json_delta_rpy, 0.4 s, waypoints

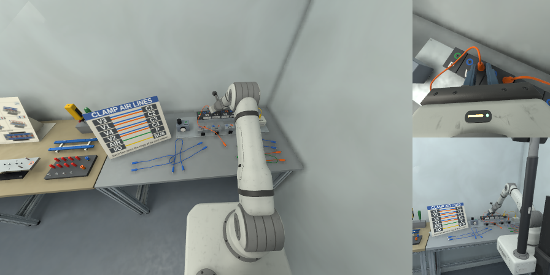R 839 85 90, 57 39 -73, 58 -82 1, 22. Base. Camera 2 147 755, 65 -3 -76, -4 -100 0

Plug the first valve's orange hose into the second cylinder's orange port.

{"arm": {"position": {"x": -55.4, "y": -31.2, "z": 54.4}, "rotation": {"roll": -4.1, "pitch": 6.3, "yaw": -2.8}, "grip": 0.26}, "base": {"forward": 0.3, "left": 0.0, "turn_left": 0.0}}
